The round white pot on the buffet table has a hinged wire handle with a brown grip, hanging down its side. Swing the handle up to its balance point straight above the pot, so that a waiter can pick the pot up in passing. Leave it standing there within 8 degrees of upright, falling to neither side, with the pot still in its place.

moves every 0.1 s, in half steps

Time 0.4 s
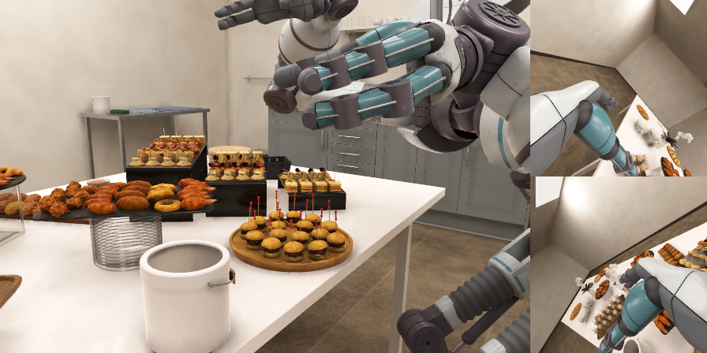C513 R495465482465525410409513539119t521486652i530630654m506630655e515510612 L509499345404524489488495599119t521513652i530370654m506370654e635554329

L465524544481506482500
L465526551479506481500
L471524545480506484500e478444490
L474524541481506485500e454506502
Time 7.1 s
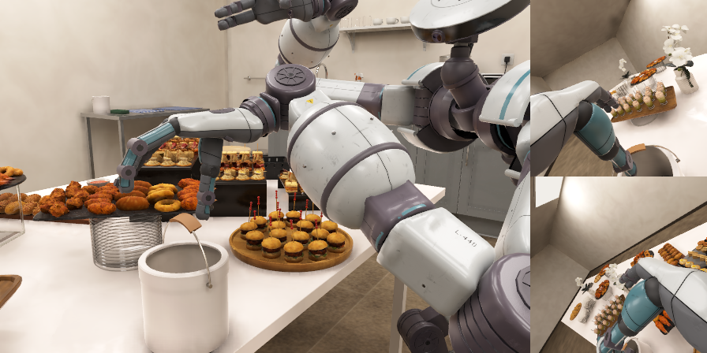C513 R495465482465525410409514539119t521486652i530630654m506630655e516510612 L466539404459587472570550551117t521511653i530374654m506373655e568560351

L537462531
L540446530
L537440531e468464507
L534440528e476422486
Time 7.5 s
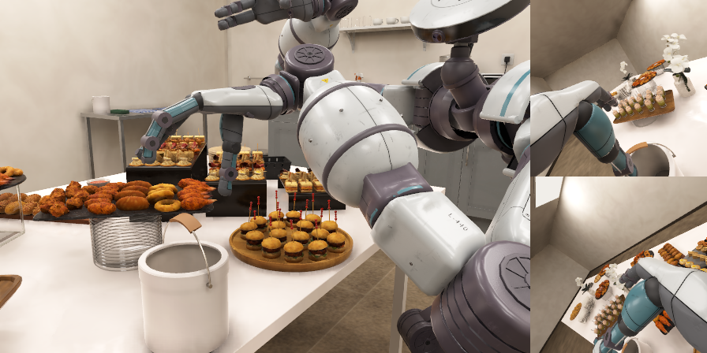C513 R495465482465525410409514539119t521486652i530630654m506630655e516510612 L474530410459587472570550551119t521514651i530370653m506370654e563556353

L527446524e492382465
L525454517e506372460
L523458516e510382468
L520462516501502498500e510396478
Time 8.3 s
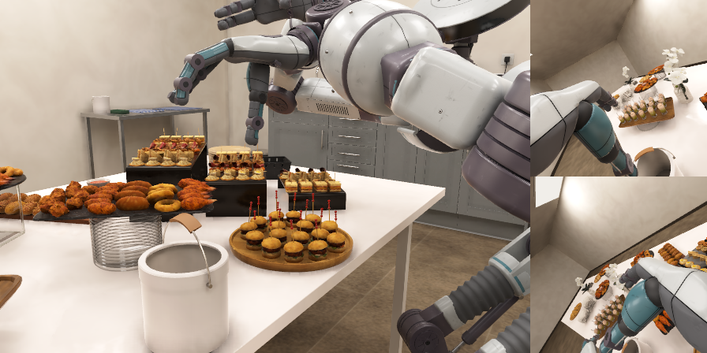C513 R495465482465525410409514539119t521486652i530630654m506630655e515510612 L484511418459586471570550550119t521514651i530370653m506370654e565511345

L520468514501500498500e509438501
L508482506e503470502
Le502488501
L500502500
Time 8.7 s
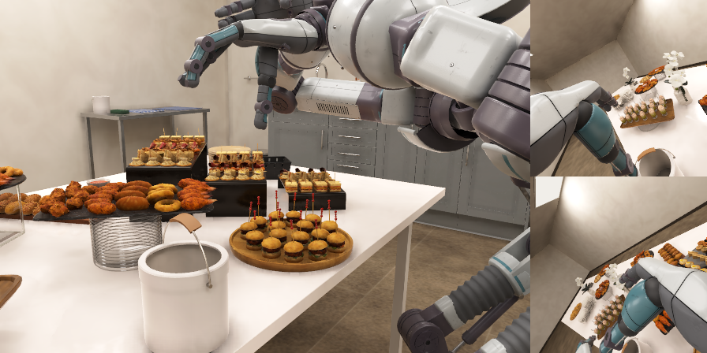C513 R495465482465525410409514539119t521486652i530630654m506630655e516510612 L487506420459587471570550551119t521514651i530370653m506370654e566502345

hold
hold
hold
hold
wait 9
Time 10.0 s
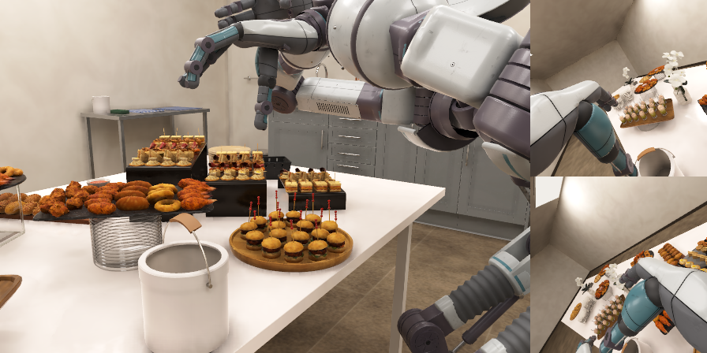C513 R495465482465525410409514539119t521486652i530630654m506630655e516510612 L487506420459587471571550550119t521514651i530370653m506370654e566502345

hold
hold
hold
hold
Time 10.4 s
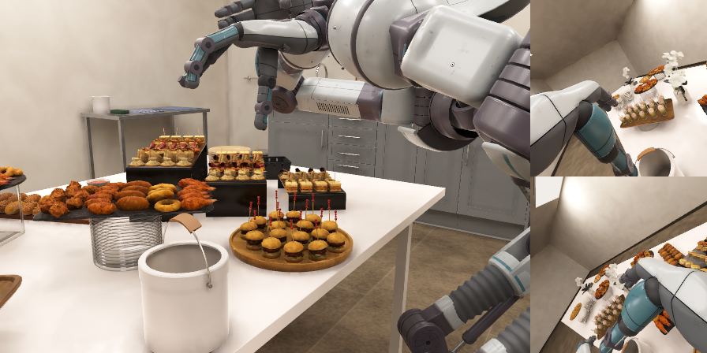C513 R495465482465525410409514539119t521486652i530630654m506630655e516510612 L487506420459587471571550550119t521514651i530370653m506370654e566502345

hold
hold
hold
hold
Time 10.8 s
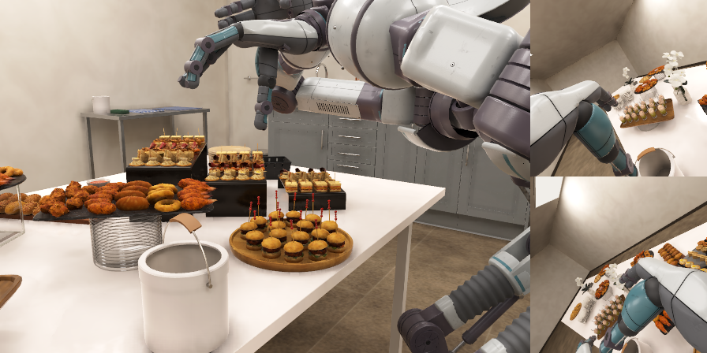C513 R495465482465525410409514539119t521486652i530630654m506630655e516510612 L487506420459587471571550550119t521514651i530370653m506370654e566502345

hold
hold
hold
hold
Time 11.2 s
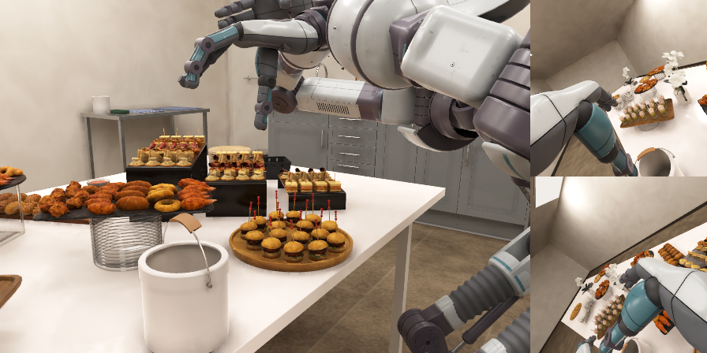C513 R495465482465525410409514539119t521486652i530630654m506630655e516510612 L487506420459587471571550550119t521514651i530370653m506370654e566502345

hold
hold
hold
hold
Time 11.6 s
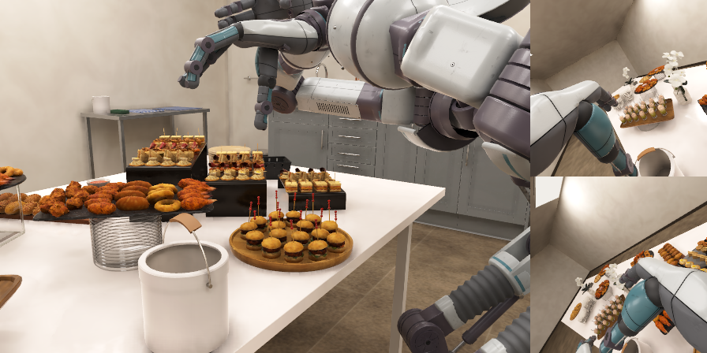C513 R495465482465525410409514539119t521486652i530630654m506630655e516510612 L487506420459587471571550550119t521514651i530370653m506370654e566502345

hold
hold
hold
hold
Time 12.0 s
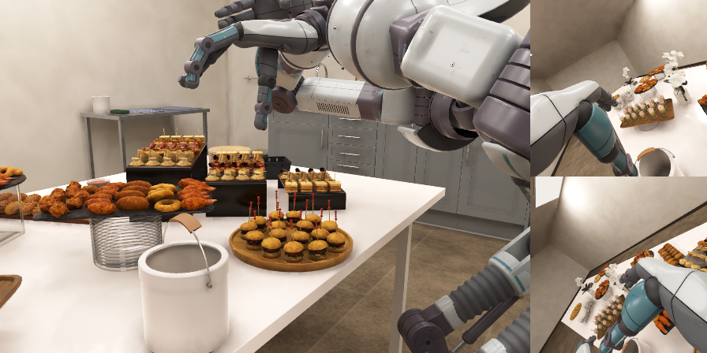C513 R495465482465525410409514539119t521486652i530630654m506630655e516510612 L487506420459587471571550550119t521514651i530370653m506370654e566502345

hold
hold
hold
hold
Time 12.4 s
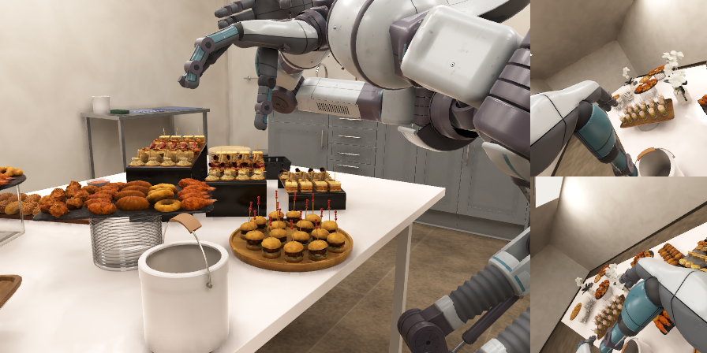C513 R495465482465525410409514539119t521486652i530630654m506630655e516510612 L487506420459587471571550550119t521514651i530370653m506370654e566502345

done
